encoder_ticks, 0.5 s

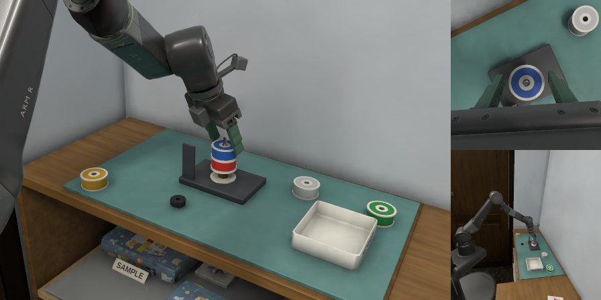R joints 41 49 73 -22 39 -132, 484 -523 892, 10 -41 -91, -97 -26 0, 67. Torso joints 407. Base. Camera -321 -124 1311, 80 -40 -44, -42 -91 5
2517,2606,2876,1799,2496,551,67,407,0,0,2048

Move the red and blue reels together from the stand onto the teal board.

2519,2641,2897,1774,2439,584,67,407,0,0,2048
